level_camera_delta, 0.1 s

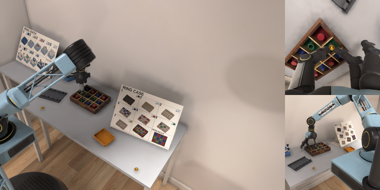R -333 1120 1296, -2 100 4, -23 -5 97, 12, tips 0 -21 175, 30 96 176, 0 15 178, -30 96 176. Camera 1987, 7 65 75, 99 -11 0

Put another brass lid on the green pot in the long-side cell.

R500479500500500500502t500501500i500517491m500502500r500517490
